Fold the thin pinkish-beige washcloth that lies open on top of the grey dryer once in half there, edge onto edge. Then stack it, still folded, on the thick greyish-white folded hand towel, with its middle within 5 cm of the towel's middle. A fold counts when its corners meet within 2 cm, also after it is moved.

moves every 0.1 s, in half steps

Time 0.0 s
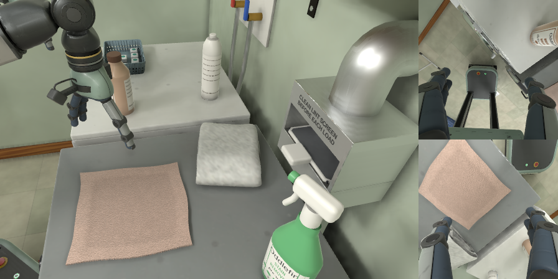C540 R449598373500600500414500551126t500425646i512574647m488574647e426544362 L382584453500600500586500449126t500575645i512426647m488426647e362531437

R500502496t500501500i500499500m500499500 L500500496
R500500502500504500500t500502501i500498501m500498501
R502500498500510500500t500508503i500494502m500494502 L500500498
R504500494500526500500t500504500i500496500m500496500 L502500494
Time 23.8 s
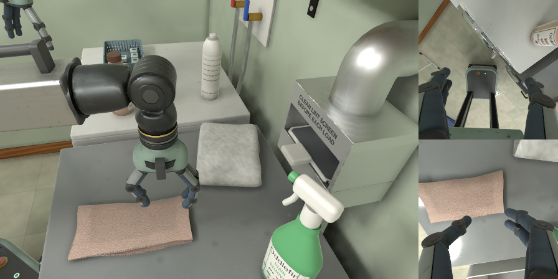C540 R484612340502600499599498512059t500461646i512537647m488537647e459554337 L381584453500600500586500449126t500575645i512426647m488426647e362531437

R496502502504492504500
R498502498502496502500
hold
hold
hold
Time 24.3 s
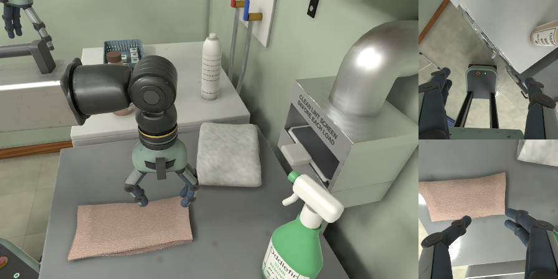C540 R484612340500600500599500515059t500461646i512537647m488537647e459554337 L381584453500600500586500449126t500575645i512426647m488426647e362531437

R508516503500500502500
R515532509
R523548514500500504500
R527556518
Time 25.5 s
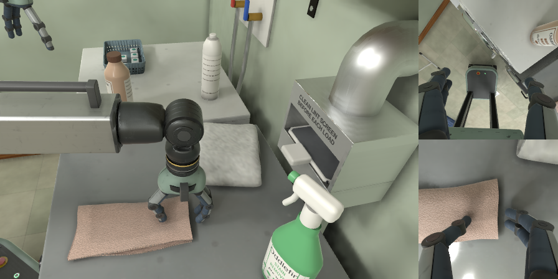C540 R491633345497600499599503516059t500461646i512537647m488537647e468571342 L381584453500600500586500449126t500575645i512426647m488426647e362531437

hold
Rt500501500i500499500m500499500
R500508498t500504499i500496499m500496499
R496508496t500505500i500496500
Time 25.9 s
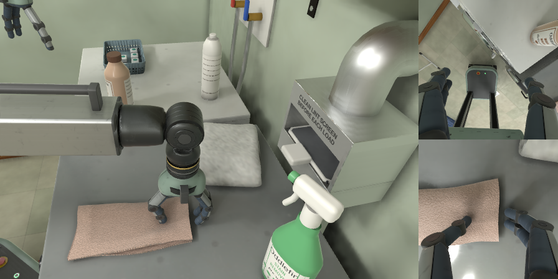C540 R491634345496600499599504516056t500462645i512536647m488536647e469573342 L381584453500600500586500449126t500575645i512426647m488426647e362531437

R494508496i500497499
R494506496i500496500m500496500
R494508496t500505500
R494508496t500503500m500498500
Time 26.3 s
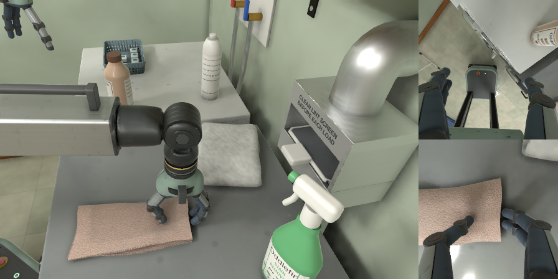C540 R490634345496600499599504516049t500466645i512532646m488532646e468573342 L381584453500600500586500449126t500575645i512426647m488426647e362531437

R492508495500500500500t500504500i500496500m500496500
R492508495t500504500i500495500m500496500
R492508495t500504500m500496500
R492506495t500504500i500495500m500496500
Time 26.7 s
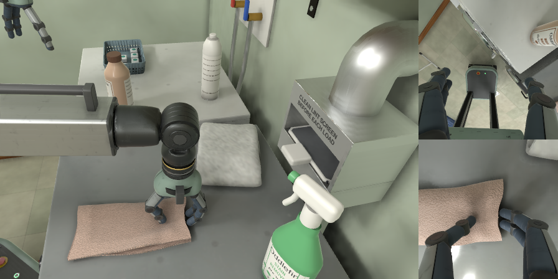C540 R488634345496600499599505516040t500470645i512528646m488528646e467573342 L381584453500600500586500449126t500575645i512426647m488426647e362531437

R492506495500500500500t500504501i500495500m500496500
R492506495i500495500m500496500
R492506495500500502500t500503501i500495500m500496500
R492508495t500504500i500495500m500496500
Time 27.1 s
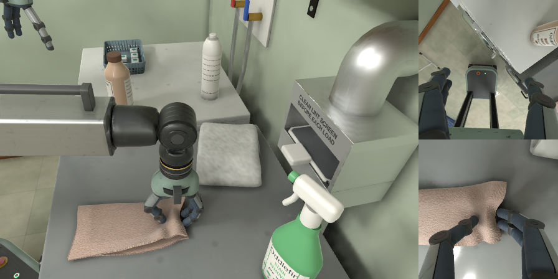C540 R487634345495600499599505515031t500475645i512523647m488524646e466573341 L381584453500600500586500449126t500575645i512426647m488426647e362531437

R492508495t500504500i500495500m500496500
R492508495500500502500t500504500i500495500m500496500
Rt500503501i500495500m500501500
R494508496500500502500t500508501i500495500
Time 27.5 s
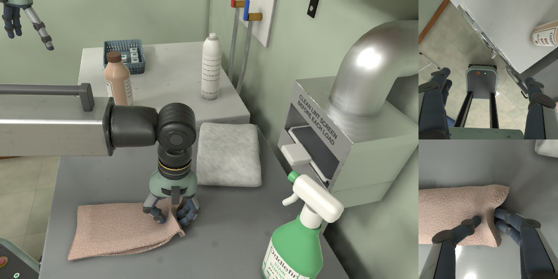C540 R486634345493600499599507515023t500480645i512518647m488522646e466573341 L381584453500600500586500449126t500575645i512426647m488426647e362531437

R492506495500500502500t500503501i500495500
R492508495t500501501i500494500
R492508495t500497500i500494500
R492508495t500503500i500497499m500498500
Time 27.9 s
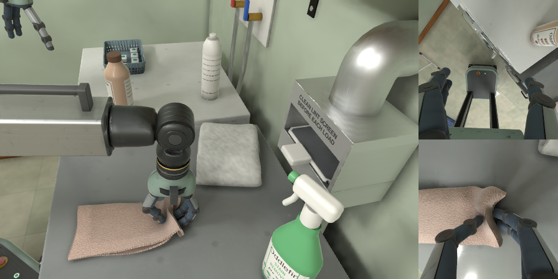C540 R485634345493600498599508515019t500483645i512515647m488524646e465573341 L381584453500600500586500449126t500575645i512426647m488426647e362531437

Rt500508498i500494497m500494499
Rt500513496i500491496m500490498
Rt500512495i500490496m500490497
Rt500511496
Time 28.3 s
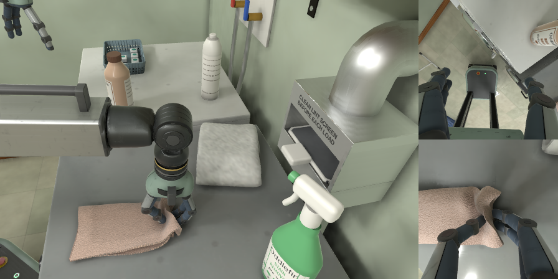C540 R484634344493600498599508515010t500487644i512513646m488516645e464573341 L381584453500600500586500449126t500575645i512426647m488426647e362531437

Rt500510496i500490496
R502504498m500497499
R504490498502496500500
R508474501502492500500
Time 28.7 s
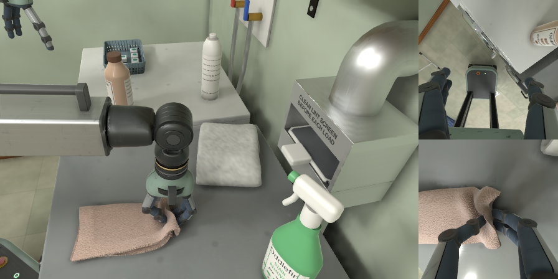C540 R484633344492600499598508516008t500489643i512513646m488515644e465573341 L381584453500600500586500449126t500575645i512426647m488426647e362531437

R514452501502486500500i500490497
R522436503502480500500
R536430508502470498500
R547434513502464498500m500496500
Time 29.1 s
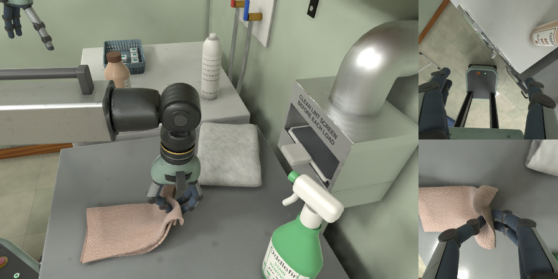C540 R487625345493600499596507525007t500489644i512512646m488515644e467565342 L381584453500600500586500449126t500575645i512426647m488426647e362531437

R557442516502458498500m500496499
R563448518504458498500
R565456518504456496500t500509497i500490497
R565460518504456496500
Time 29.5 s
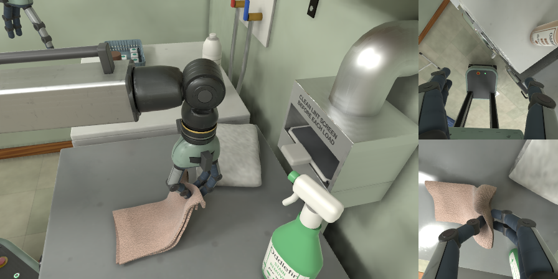C540 R498615349495600499587505549007t500489644i512512646m488514644e476558344 L382584453500600500586500449126t500575645i512426647m488426647e362531437

R557466516502460496500
R547472513502468496500t500510496i500489496m500496499
R534482508500478498500
R522490503500486498500
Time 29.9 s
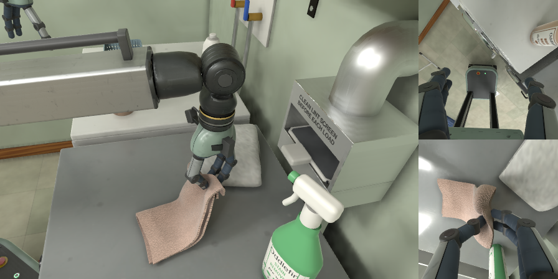C540 R505611351496600499577504563006t500489644i512512647m488513644e483553347 L381584453500600500586500449126t500575645i512426647m488426647e362531437

Rt500510496
hold
Rm500496499
hold
Ri500488496
hold
R502500500
R507498514502492496500t500511495
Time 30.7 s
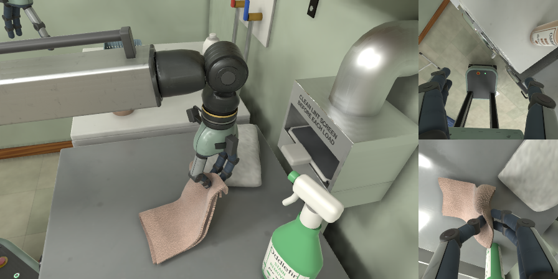C540 R506610351497600499576503565006t500489645i512511647m488513645e484553347 L381584453500600500586500449126t500575645i512426647m488426647e362531437

R514496535505482490500
R520494555505472484500
R525492570505466480500
R529492578503464478500m500495498
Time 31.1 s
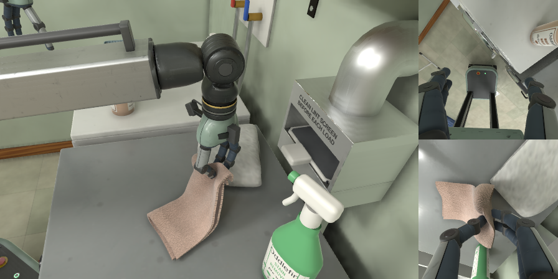C540 R509609359503600501568497574006t500489644i512512647m488513645e483552352 L381584453500600500586500449126t500575645i512426647m488426647e362531437

R531494582504464476500
R530496584504466476500
R530498584506468476500
R528502586506470476500
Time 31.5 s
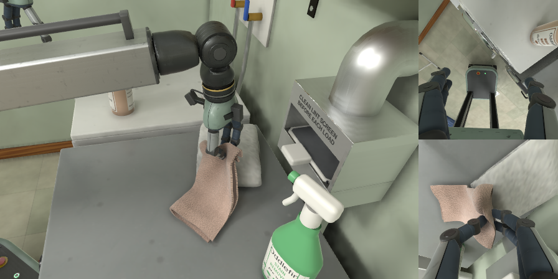C540 R513608371514599504553489584005t500490644i512512647m488513645e481551362 L382584453500600500586500449126t500575645i512426647m488426647e362531437

R528506586506474476500
R528508586506476476500
R526510586506478474500
R526514584506480474500
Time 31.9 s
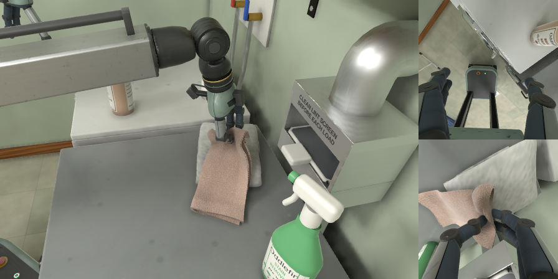C540 R519609387527596510537480591005t500490644i512512647m488513645e479554371 L381584453500600500586500449126t500575645i512426647m488426647e362531437

R526518584506484474500
R525530578508486476500m500496499
R523540572507490480500
R518544557507492484500
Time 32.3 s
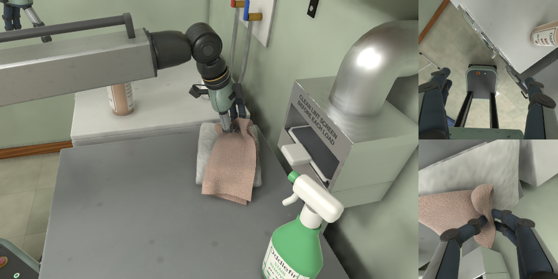C540 R522612398537592515528474592005t500490644i512512647m488513645e476559380 L381584453500600500586500449126t500575645i512426647m488426647e362531437

R513542541507496488500
R508530525505498492500
hold
Ri500487495
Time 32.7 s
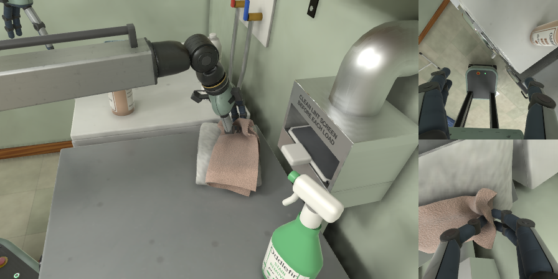C540 R525618406542589518524469592005t500490644i512512647m488513645e476565383 L381584453500600500586500449126t500575645i512426647m488426647e362531437

hold
hold
R504500506502500498500t500509496i500488495
R505494514502500494500t500503498i500494497m500499499
R505494516t500493501i500504499m500505501
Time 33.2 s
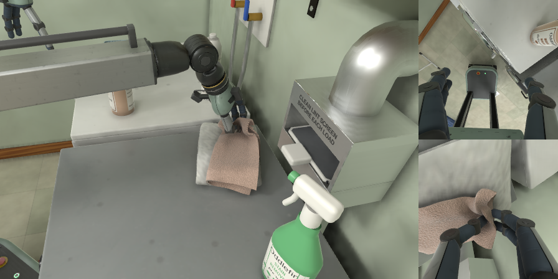C540 R525618407543588519524469592005t500490644i512512647m488513645e476565384 L381584453500600500586500449126t500575645i512426647m488426647e362531437

R503494514502500494500t500491501i500506499m500506501
R501496508t500484501i500513499m500512501
R500494506502500496500t500489501i500509500m500506501
R500482502t500491500i500508500m500506500
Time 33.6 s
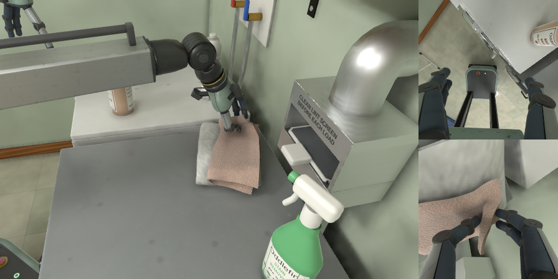C540 R525617409546587520523467592028t500476645i512522646m488522646e474565385 L381584453500600500586500449126t500575645i512426647m488426647e362531437

R498464500t500496500m500504500
R496444494500500500500t500498500
R491428487500500504500t500498500i500503500m500504500
R480418467495500512500t500498500i500503500
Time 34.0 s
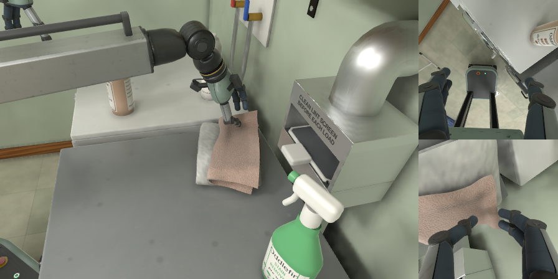C540 R524609409546587520522467592036t500473645i512526646m488526646e474558385 L381584453500600500586500449126t500575645i512426647m488426647e362531437

R470416444493500518500t500496500i500505500m500504500
R461422423488500525500
R456432411486500529500t500496500i500504500m500504500
R456444411486500529500
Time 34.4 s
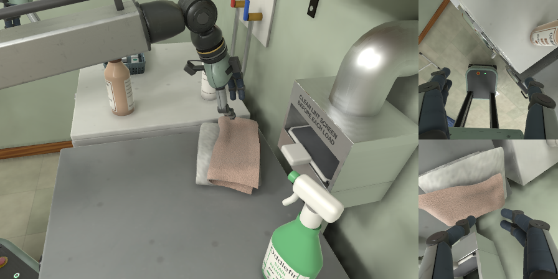C540 R519597399536592515526475593044t500469645i512530646m488530646e474545379 L381584453500600500586500449126t500575645i512426647m488426647e362531437

R459454419488500527500t500497500i500503500m500503500
R466464432490500523500i500502500
R476472446491502517500
R484484463493500512500
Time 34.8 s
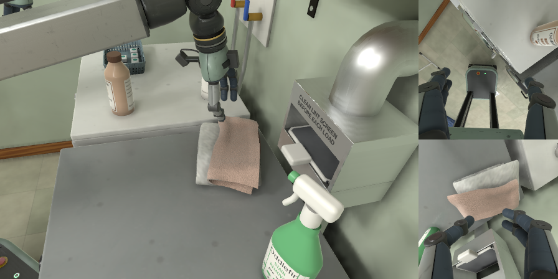C540 R513590389525596510528483594049t500466645i512532646m488532646e475537372 L381584453500600500586500449126t500575645i512426647m488426647e362531437

R491492477
R495496488498500504500
hold
hold
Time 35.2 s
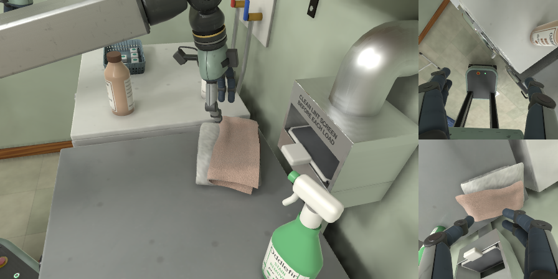C540 R511589385521598507529487595049t500466645i512533646m488532646e476535371 L381584453500600500586500449126t500575645i512426647m488426647e362531437

hold
R512520495498502494500
R522538493495504488500
R535558490491504481500
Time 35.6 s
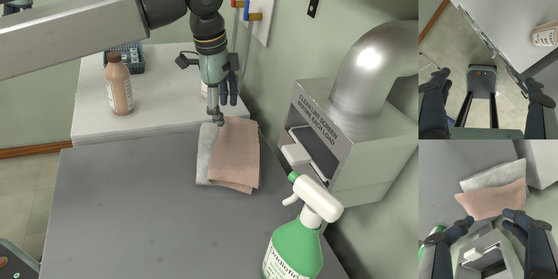C540 R513592385524597506530487595049t500466645i512533646m488532646e475537371 L381584453500600500586500449126t500575645i512426647m488426647e362531437

R539566489489506479500
R543572487487506477500
R543576487487506477500
R539574489489506479500
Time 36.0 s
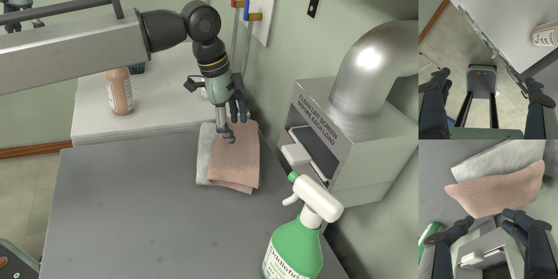C540 R520603383536593498532490594049t500466645i512533646m488532646e475548374 L381584453500600500586500449126t500575645i512426647m488426647e362531437

R533572490491504481500
R525566492495504486500
R516560493497502490500
R508554495
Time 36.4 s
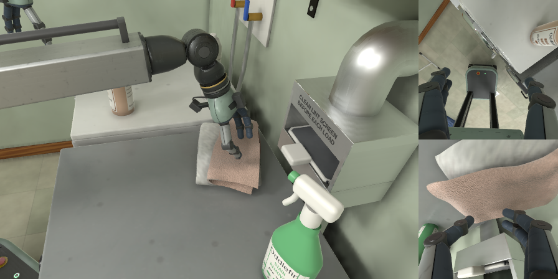C540 R524613382543590494533490594049t500466645i512533646m488532646e475559375 L381584453500600500586500449126t500575645i512426647m488426647e362531437

R504544496
R502536498
R500526498
R500518498
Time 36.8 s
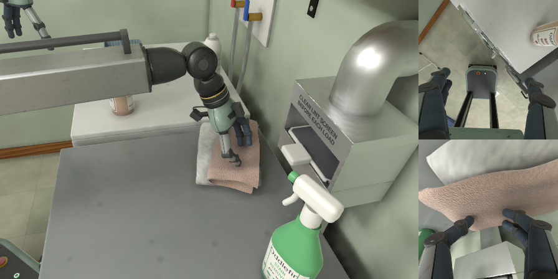C540 R524618382543590494533490594049t500466645i512533646m488532646e475564375 L381584453500600500586500449126t500575645i512426647m488426647e362531437

hold
hold
R500506496500500500500
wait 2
R500504500500502500500
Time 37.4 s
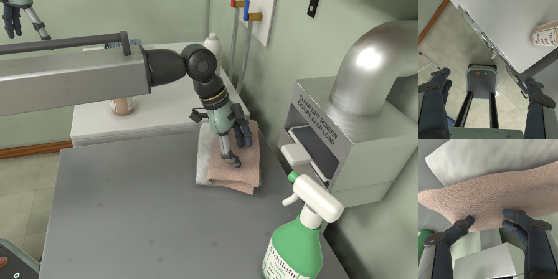C540 R524619382544590494533490594049t500467645i512533646m488532646e474565375 L381584453500600500586500449126t500575645i512426647m488426647e362531437

R498504504t500499501
R495502508500504500500
R493502512500506500500
R491504513500508502500
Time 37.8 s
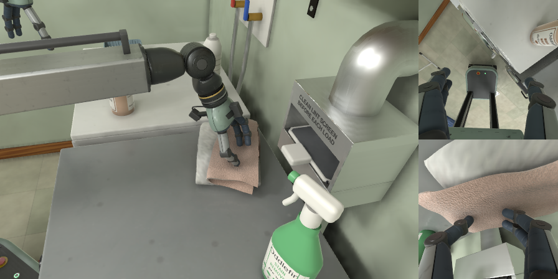C540 R523619383544590493535491593050t500465646i512532646m488532646e474565377 L381584453500600500586500449126t500575645i512426647m488426647e362531437

R491504511i500501501
R493504508
R496504506502504500500i500502501
Rt500501500
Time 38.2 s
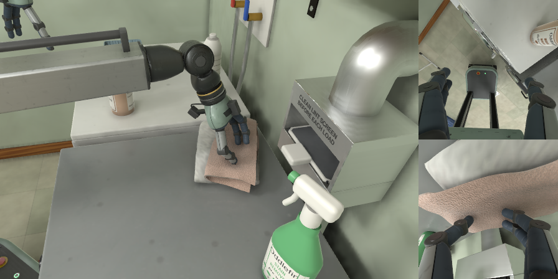C540 R522619384543590492537491592050t500465646i512532647m488532646e473565379 L381584453500600500586500449126t500575645i512426647m488426647e362531437

hold
Rt500501499i500503500
hold
Rt500502499
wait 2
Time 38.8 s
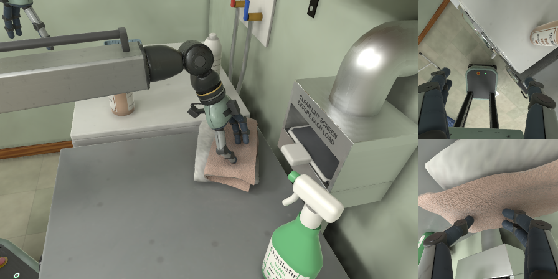C540 R522619385543590492538490592049t500466645i512533647m488532646e473565379 L381584453500600500586500449126t500575645i512426647m488426647e362531437

Rt500501500
R500502500
R500502502i500503500
R502502506
R501502508i500503501
R501502510t500501501
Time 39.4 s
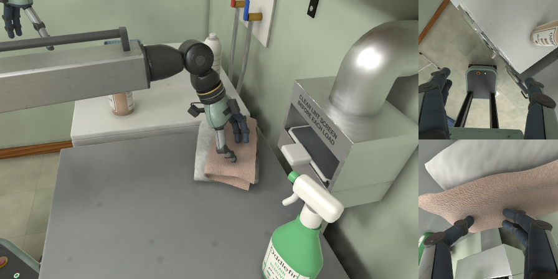C540 R522619386543590492538490592049t500466645i512533646m488532646e473565380 L381584453500600500586500449126t500575645i512426647m488426647e362531437

R501502510
R501502508
R502504506i500502500
hold
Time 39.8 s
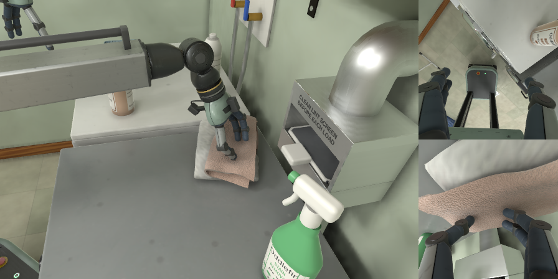C540 R522619387543590492538490592049t500467646i512534647m488532646e473565381 L381584453500600500586500449126t500575645i512426647m488426647e362531437

R500504500t500499500
hold
Ri500501500
Rt500500499
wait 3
R500502498t500499500
hold
R500502500
R502502500
R502502502
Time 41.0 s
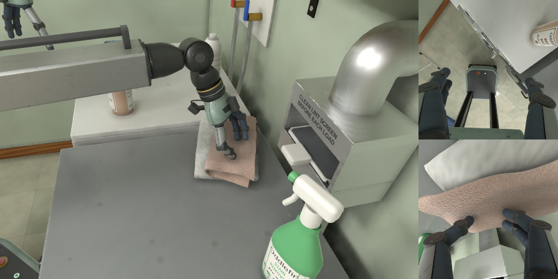C540 R522619388543590492538490592050t500466645i512533647m488532646e473565382 L381584453500600500586500449126t500575645i512426647m488426647e362531437

R502502502t500500501
R502502504
hold
R502502504
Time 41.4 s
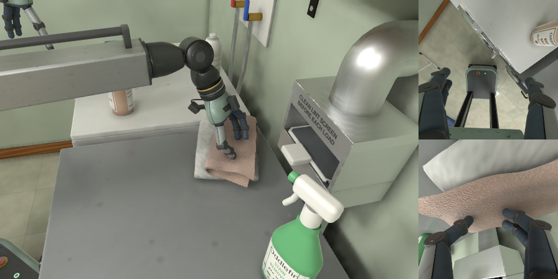C540 R522619389543590492538490592051t500465646i512533647m488532646e473565383 L381584453500600500586500449126t500575645i512426647m488426647e362531437

R502502504
R502502504t500502500
R502502504
Ri500502500
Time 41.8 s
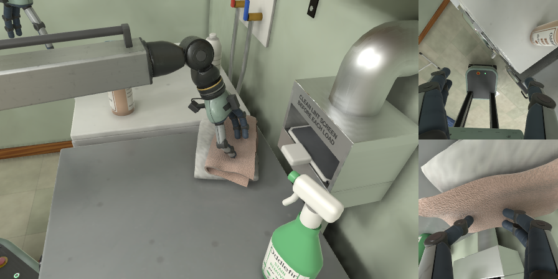C540 R522618390543590492538490592050t500465646i512533647m488532646e473565383 L381584453500600500586500449126t500575645i512426647m488426647e362531437

R502502502t500502499
R500502502
Rt500502499
hold
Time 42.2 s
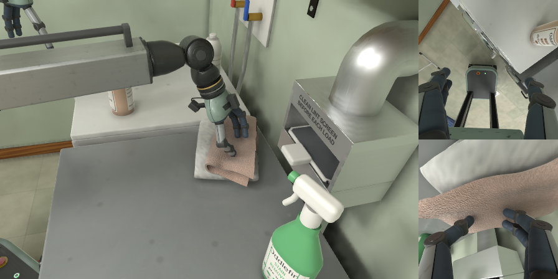C540 R522618390543590492538490592049t500467645i512534646m488532646e473565384 L381584453500600500586500449126t500575645i512426647m488426647e362531437

hold
R500484496t500501500
R499464490500498502500m500501500
R493440480498494504500t500500501
R488426467495488508500t500498500m500502500
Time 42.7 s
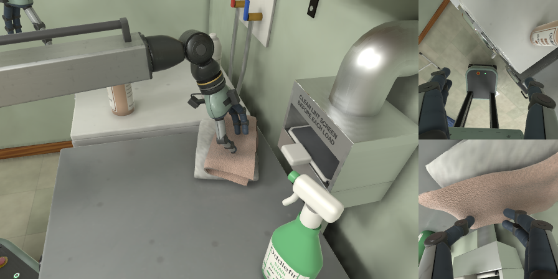C540 R522616390543590492537491592049t500467645i512534647m488533646e473561383 L382584453500600500586500449126t500575645i512426647m488426647e362531437

R481436453493478514500
R478452442493470522500t500497500m500502500
R476474436492464526500
R476486436492462526500t500498500i500501500m500502500
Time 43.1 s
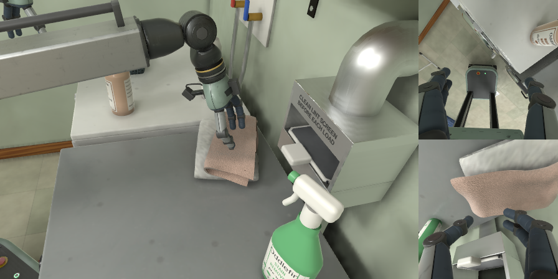C540 R518605382535593494524497597053t500464645i512534647m488534646e474552376 L381584453500600500586500449126t500575645i512426647m488426647e362531437

R476494436492460526500
R476500436494458526500t500498500i500502500m500502500
R476502438496458526500
R476504436496458526500t500498500i500502500m500502500
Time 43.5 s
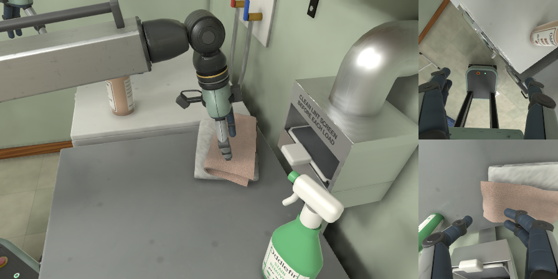C540 R514605372523597497502503600056t500463645i512536646m488536646e477549366 L381584453500600500586500449126t500575645i512426647m488426647e362531437

R478504438498458526500t500499500
R478504438498460524500t500499500i500502500
R480504443501462522500t500499500
R481504449501466520500
